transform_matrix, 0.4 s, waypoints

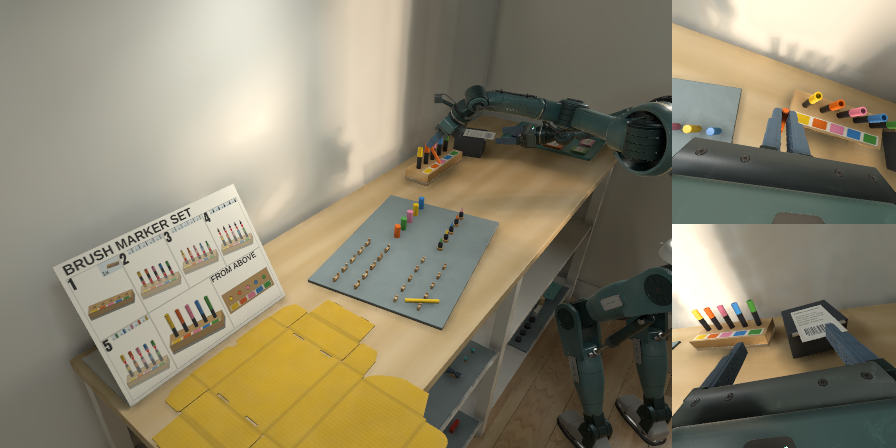R 654 209 108, 67 72 -18, 73 -68 0, 110. L 519 565 173, 45 39 -80, 65 -76 0, 9. Base. Camera -836 1264 795, 82 -23 -53, -27 -96 0
right matrix: 0.122 0.731 0.672 0.654 0.134 -0.683 0.718 0.209 0.984 0.002 -0.181 0.108; gripper: 0.110
left matrix: 0.608 0.653 0.452 0.519 0.523 -0.758 0.390 0.565 0.597 -0.001 -0.802 0.173; gripper: 0.009
base: 0.000 0.000 0.000

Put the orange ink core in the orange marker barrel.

right matrix: 0.122 0.731 0.672 0.654 0.134 -0.683 0.718 0.209 0.983 0.002 -0.181 0.108
left matrix: 0.425 0.485 0.764 0.591 0.240 -0.874 0.422 0.532 0.873 0.004 -0.488 0.207; gripper: 0.000
